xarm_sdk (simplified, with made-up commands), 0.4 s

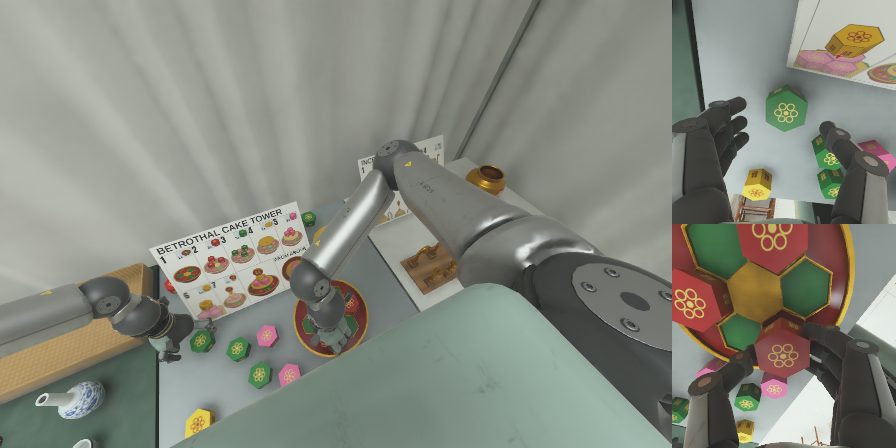R 263 -73 103, 1 0 -100, -86 -50 -1, 52, tips 0 -36 145, 23 29 146, 0 33 147, -23 28 146. L 419 284 72, 0 0 -100, 13 -99 0, 83, tips 0 51 145, 23 -50 147, 0 -50 147, -23 -49 147. Base. Camera 123 -30 788, 56 -26 -79, -42 -91 0
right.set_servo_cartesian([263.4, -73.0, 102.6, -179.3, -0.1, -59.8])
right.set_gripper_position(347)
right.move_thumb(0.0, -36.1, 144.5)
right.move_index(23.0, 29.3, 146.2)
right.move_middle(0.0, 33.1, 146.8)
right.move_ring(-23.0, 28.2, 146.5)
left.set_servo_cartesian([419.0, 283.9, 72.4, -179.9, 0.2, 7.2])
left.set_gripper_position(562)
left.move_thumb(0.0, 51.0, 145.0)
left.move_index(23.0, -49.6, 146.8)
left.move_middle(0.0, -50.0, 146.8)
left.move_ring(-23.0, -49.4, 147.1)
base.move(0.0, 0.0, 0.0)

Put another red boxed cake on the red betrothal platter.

right.set_servo_cartesian([264.8, -75.1, 101.6, -179.5, -0.2, -59.8])
right.set_gripper_position(250)
right.move_thumb(0.0, -27.9, 142.9)
right.move_index(23.0, 27.6, 145.3)
right.move_middle(0.0, 24.9, 145.6)
right.move_ring(-23.0, 26.5, 145.5)
left.set_servo_cartesian([418.9, 283.9, 72.4, -179.9, 0.2, 7.2])
left.set_gripper_position(566)
left.move_thumb(0.0, 51.3, 145.0)
left.move_index(23.0, -49.9, 146.8)
left.move_middle(0.0, -50.4, 146.8)
left.move_ring(-23.0, -49.2, 147.0)
